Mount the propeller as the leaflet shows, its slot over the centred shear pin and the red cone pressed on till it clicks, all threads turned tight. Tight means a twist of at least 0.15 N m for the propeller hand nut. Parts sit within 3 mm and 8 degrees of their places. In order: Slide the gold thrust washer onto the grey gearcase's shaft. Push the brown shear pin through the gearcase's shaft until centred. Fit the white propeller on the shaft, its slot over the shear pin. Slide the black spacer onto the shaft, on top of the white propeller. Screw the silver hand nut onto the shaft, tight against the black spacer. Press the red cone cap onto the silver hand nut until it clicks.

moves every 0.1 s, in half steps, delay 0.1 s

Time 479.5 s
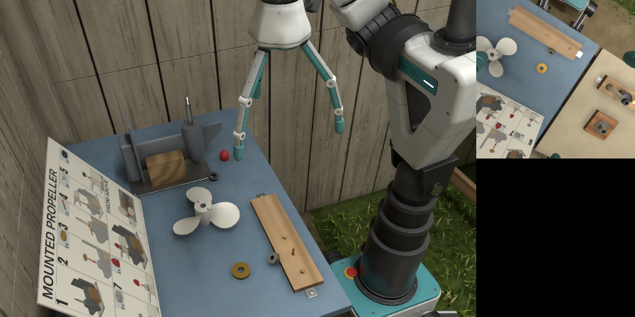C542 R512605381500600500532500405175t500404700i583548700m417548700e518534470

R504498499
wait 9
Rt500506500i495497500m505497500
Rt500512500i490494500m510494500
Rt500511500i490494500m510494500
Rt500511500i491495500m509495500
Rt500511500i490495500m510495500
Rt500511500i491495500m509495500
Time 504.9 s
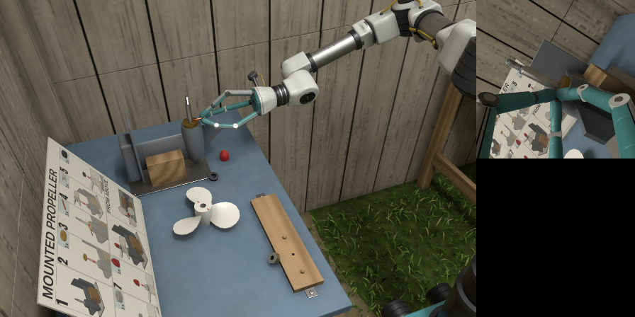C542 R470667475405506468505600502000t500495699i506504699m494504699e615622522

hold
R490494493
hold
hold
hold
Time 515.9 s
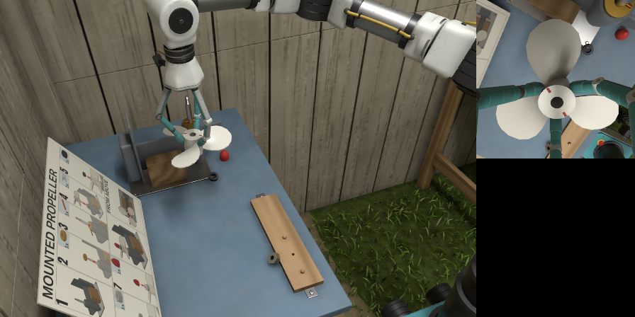C542 R466648439500600500593500538037t500477698i521513699m477514699e544590483

R487398599501438499500
R485414611500446500500
R485434622500454500500
R485458619501464501500
R487480605501472501500
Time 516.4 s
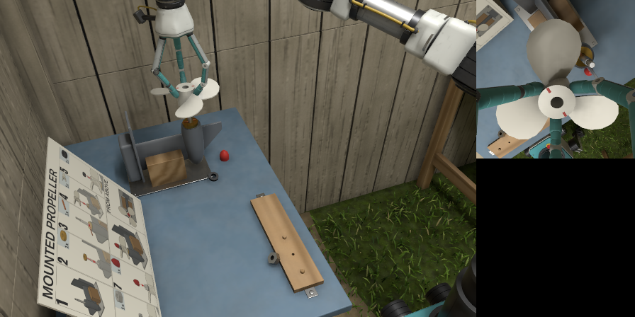C542 R463633459500600499574500567037t500477698i521513699m477514699e545586484

R491492578501482501500i462481483m539477482
R496498544
hold
hold
hold
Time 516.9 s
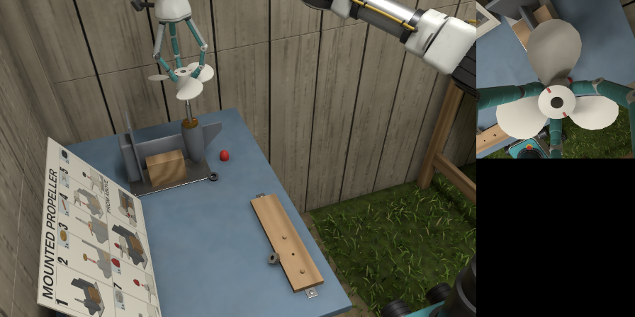C542 R460632472500600499567500574037t500477698i521513699m477514699e546585485

hold
R503514497504500499500
R501532496507500496500
R501550496507500496500
R500556497
R503550500e500520506
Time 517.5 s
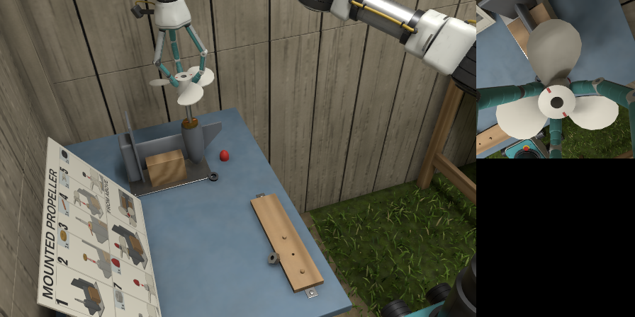C542 R460637472502600502567497574037t500477698i521513699m477514699e545587484

R504546499e500518506
R504548499t500526492i461482483m539478483
R506556497
R504558499
R504552499
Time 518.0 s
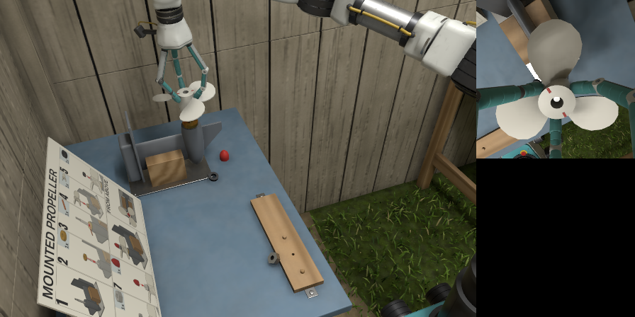C542 R460650472502600503567496574037t500477698i521514699m476514699e546592487

R503540497
R504528499
R504514499
R504504499m540479483
hold
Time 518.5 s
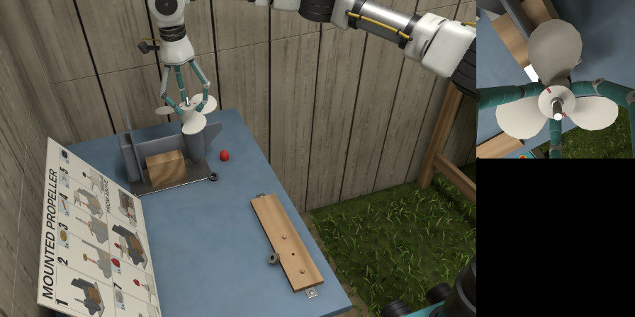C542 R460657472502600503567496574037t500478698i521514699m476514699e547594488

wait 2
R504498499t500513497i480490493m521489493
Rt500499500i500500501m500500501
Ri501501500m499500500
Rt500499500i501501500m499500500
R503498497t500499499i501501499m499501499
Rt500498500i501501500m499501500
Rt500493501i504502500m496502500
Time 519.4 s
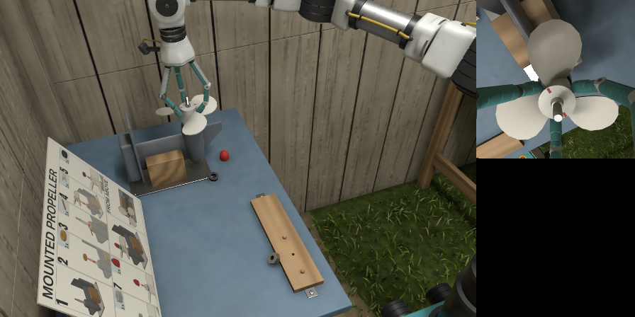C542 R460658472502600503567496574043t500475698i524515699m474516699e547594488

Ri505501500
Rt500495501m498501500
Ri502500500
R504486499
R504466499
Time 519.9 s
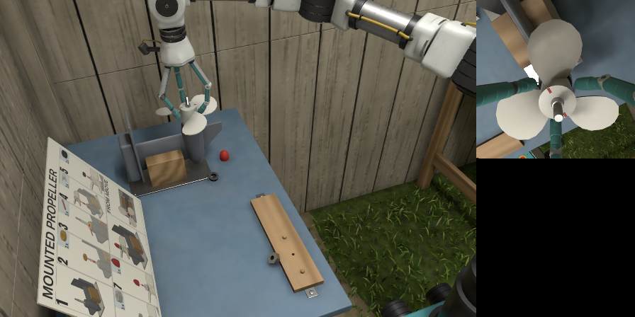C542 R460658472502600503567496574054t500467700i529517699m471517699e547594488

R504442499t500505500i496498500m504497500
R504424499
R515424493501504501500t500505500m504497500
R535438487503510503500t500503500i497498500m504498500
R565464476506522508500t500504499i495497499m506497499
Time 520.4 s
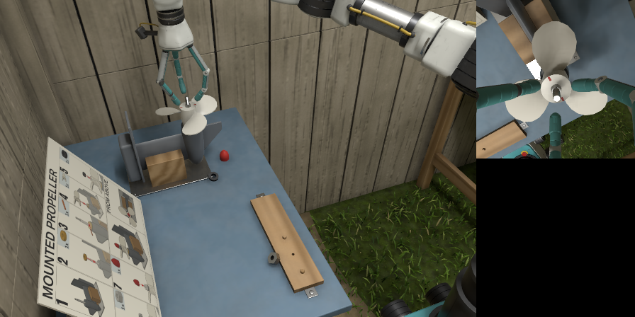C542 R462645471501600503568497573042t500473700i524514699m476514699e547590488

R594488469509534514500t500514496i483490495m517491495
R615516462510548521500t500502500i499499500m502499500
R624538459512562528500t500495502i505503502m495503502
R618560459508574532500
R606576460505584535500
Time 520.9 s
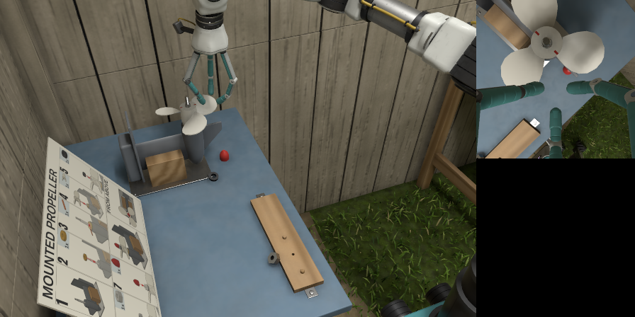C542 R479647466490599511586503550034t500476699i521512699m480512699e560594501

R587590465498590534500
R567600468493592533500
R543610472486592528500
R521620476482592524500e507518507
R495626479480586520500e486510495
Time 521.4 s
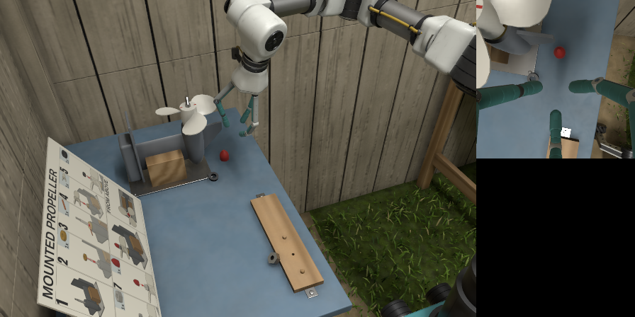C542 R493667460477595520596525491037t500475700i522513699m479513700e571604510

R471626481482576516500e466502481
R449618481485564513500
R428606483487552513500
R422584483490538510500
R428562485
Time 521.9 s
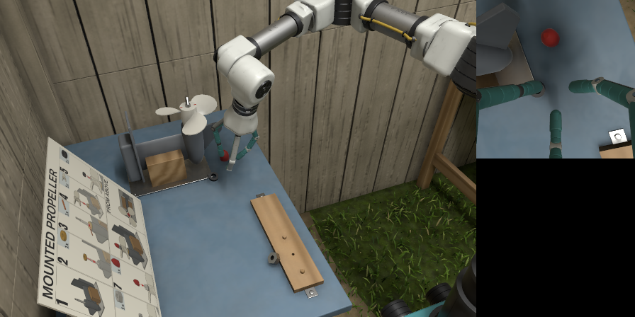C542 R483693456477595521576531442037t500475700i522513699m479513700e561604503

R445536488
R467516493
R487504496
R497498497
hold
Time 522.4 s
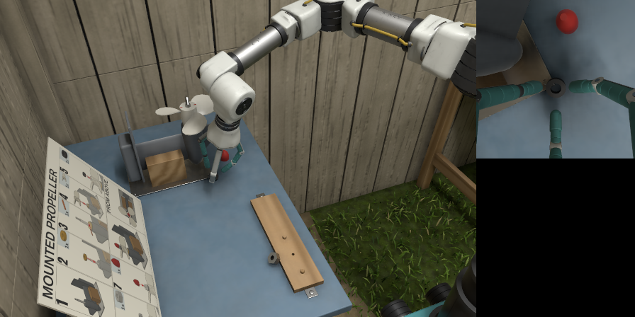C542 R475699455477595520573531439037t500475700i522513699m479513700e555605499

hold
R501510504501502501500
R500524508t500503500i498499501m502498500
R496532510t500506500i497498501m504497500
R496530507500500503500t500506500i496497500m504497500
R499518504t500506500i495497500m505498500
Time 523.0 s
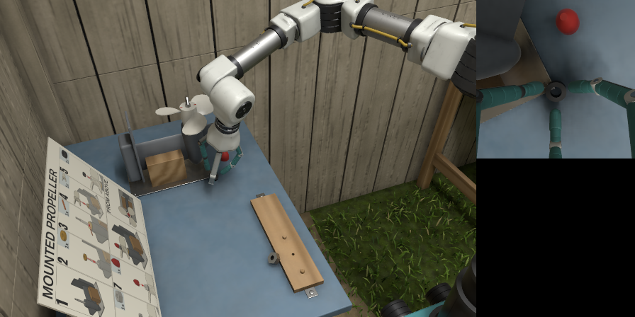C542 R474702456477595521572531439030t500479700i520511700m481510700e555606498

R501508501t500506500i495497500m505498500
Rt500501500i499500500m501500500
Rt500505498i493496498m507496498
Rt500511496i486493495m513492495
Rt500515495i481490493m518489493
Rt500514495
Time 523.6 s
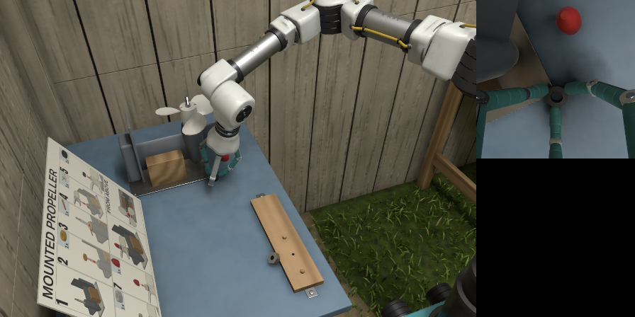C542 R474704456475595521572532439022t500484699i516509699m485509699e555606498

hold
R507490496t500513496i483490494
R518476490
R537452485
R558428486
R572406495e549486536
